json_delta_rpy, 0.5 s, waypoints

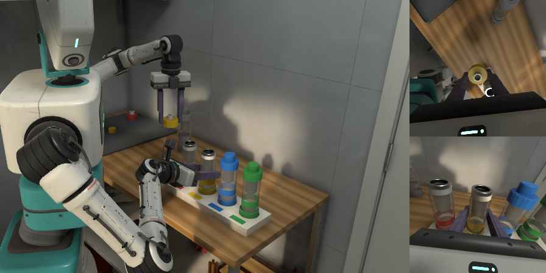R 473 132 946, 81 49 -31, 52 -86 0, 51. L 364 298 1074, -1 0 -100, 99 16 -1, 56. Camera 187 -981 1547, 21 90 -38, 98 -22 4

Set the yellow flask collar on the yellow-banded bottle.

{"right": {"position": {"x": 0.0, "y": -0.2, "z": -0.1}, "rotation": {"roll": 0.0, "pitch": 0.0, "yaw": 0.1}, "grip": 0.30}, "left": {"position": {"x": 90.3, "y": -155.3, "z": 20.1}, "rotation": {"roll": -0.1, "pitch": -0.2, "yaw": 3.3}, "grip": 0.34}}
